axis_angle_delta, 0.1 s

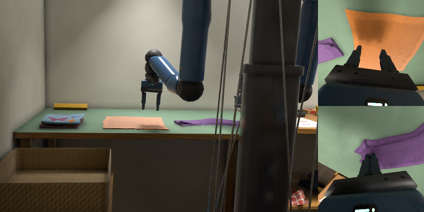R 419 -90 798, 0 0 -100, 51 86 0, 6. L 379 358 866, 8 4 -100, 9 100 4, 54. Base. Camera -1168 392 1102, 99 -5 -15, -4 -100 3

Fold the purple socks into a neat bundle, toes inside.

right position: 0.2 1.3 3.0; rotation: -0.19 -0.14 0.97 5.7; gripper: 0.6
left position: 0.0 0.0 0.0
base: 0.0 0.0 0.0
